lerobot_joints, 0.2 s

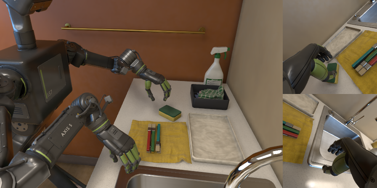R joints 62 55 -67 137 39 -99 84, 416 -206 977, 5 -1 -100, 97 -25 5, 48, tips 15 15 124, 20 78 125, 4 80 125, -13 81 121, -28 81 110. L joints 56 41 -49 124 35 -86 50, 503 128 1038, 25 -5 -97, -95 20 -25, 41, tips 15 -19 124, 21 -75 125, 4 -75 125, -13 -76 122, -28 -77 109. Torso joints 441. Base. Camera 538 -699 1483, -12 88 -46, 99 14 0
{"right_j1.pos": 62.2, "right_j2.pos": 55.2, "right_j3.pos": -66.7, "right_j4.pos": 136.7, "right_j5.pos": 38.8, "right_j6.pos": -99.3, "right_j7.pos": 84.2, "right_grip.pos": 50, "right_thumb_x.pos": 14.9, "right_thumb_y.pos": 15.3, "right_thumb_z.pos": 124.4, "right_index_x.pos": 20.5, "right_index_y.pos": 77.5, "right_index_z.pos": 125.4, "right_middle_x.pos": 4.0, "right_middle_y.pos": 79.7, "right_middle_z.pos": 125.3, "right_ring_x.pos": -12.7, "right_ring_y.pos": 80.6, "right_ring_z.pos": 121.5, "right_little_x.pos": -27.7, "right_little_y.pos": 80.7, "right_little_z.pos": 109.6, "left_j1.pos": 56.2, "left_j2.pos": 41.1, "left_j3.pos": -49.4, "left_j4.pos": 124.5, "left_j5.pos": 34.6, "left_j6.pos": -85.9, "left_j7.pos": 50.1, "left_grip.pos": 42, "left_thumb_x.pos": 14.5, "left_thumb_y.pos": -19.1, "left_thumb_z.pos": 124.1, "left_index_x.pos": 21.2, "left_index_y.pos": -75.0, "left_index_z.pos": 125.3, "left_middle_x.pos": 3.7, "left_middle_y.pos": -74.9, "left_middle_z.pos": 125.2, "left_ring_x.pos": -12.6, "left_ring_y.pos": -76.0, "left_ring_z.pos": 121.9, "left_little_x.pos": -27.6, "left_little_y.pos": -77.4, "left_little_z.pos": 109.2, "t1.pos": 441.4, "forward.pos": 0.0, "left.pos": 0.0, "turn_left.pos": 0.0}

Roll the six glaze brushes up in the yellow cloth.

{"right_j1.pos": 62.7, "right_j2.pos": 52.7, "right_j3.pos": -67.0, "right_j4.pos": 135.8, "right_j5.pos": 39.2, "right_j6.pos": -99.2, "right_j7.pos": 82.5, "right_grip.pos": 46, "right_thumb_x.pos": 14.9, "right_thumb_y.pos": 17.3, "right_thumb_z.pos": 124.4, "right_index_x.pos": 20.5, "right_index_y.pos": 75.3, "right_index_z.pos": 125.4, "right_middle_x.pos": 4.0, "right_middle_y.pos": 74.7, "right_middle_z.pos": 125.3, "right_ring_x.pos": -12.7, "right_ring_y.pos": 75.6, "right_ring_z.pos": 121.5, "right_little_x.pos": -27.7, "right_little_y.pos": 77.7, "right_little_z.pos": 109.6, "left_j1.pos": 55.5, "left_j2.pos": 39.9, "left_j3.pos": -50.4, "left_j4.pos": 126.0, "left_j5.pos": 33.5, "left_j6.pos": -89.8, "left_j7.pos": 53.0, "left_grip.pos": 43, "left_thumb_x.pos": 14.7, "left_thumb_y.pos": -18.9, "left_thumb_z.pos": 124.1, "left_index_x.pos": 21.2, "left_index_y.pos": -75.0, "left_index_z.pos": 125.2, "left_middle_x.pos": 3.7, "left_middle_y.pos": -74.9, "left_middle_z.pos": 125.2, "left_ring_x.pos": -12.6, "left_ring_y.pos": -76.0, "left_ring_z.pos": 121.8, "left_little_x.pos": -27.6, "left_little_y.pos": -77.3, "left_little_z.pos": 109.2, "t1.pos": 441.4, "forward.pos": -0.1, "left.pos": -0.1, "turn_left.pos": 0.0}
